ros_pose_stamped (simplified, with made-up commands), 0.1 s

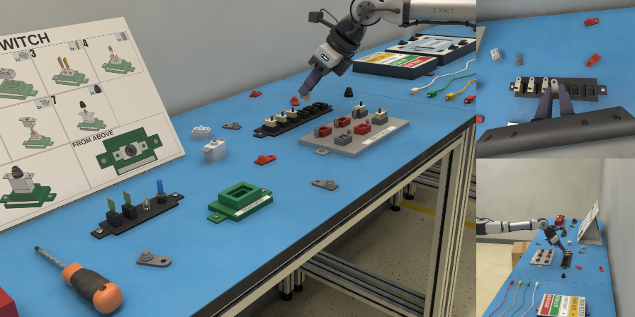R 845 -417 77, 59 -10 -80, -16 -99 0, 14. Base. Camera 599 644 379, 34 -85 -40, -94 -35 -6
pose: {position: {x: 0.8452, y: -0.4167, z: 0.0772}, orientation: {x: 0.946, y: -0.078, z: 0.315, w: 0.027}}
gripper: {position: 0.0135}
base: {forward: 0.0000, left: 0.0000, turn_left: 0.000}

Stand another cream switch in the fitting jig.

pose: {position: {x: 0.8270, y: -0.4058, z: 0.0852}, orientation: {x: 0.946, y: 0.075, z: 0.315, w: -0.024}}
gripper: {position: 0.0000}
